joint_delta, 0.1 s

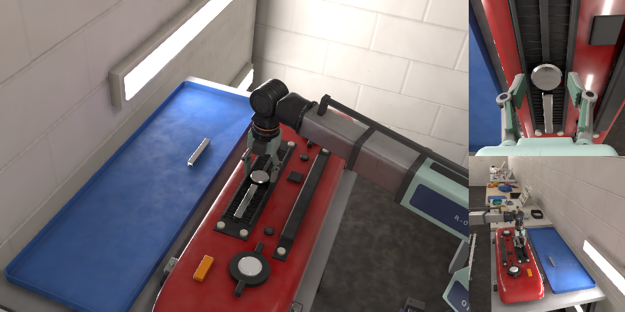R joints 63 95 98 111 0 -95 -105, 351 -595 104, 0 0 -100, -66 75 0, 61. Torso joints 651. Base. Camera 917 268 1006, -38 -67 -64, -89 45 6

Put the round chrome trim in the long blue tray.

R500494500500500506500500
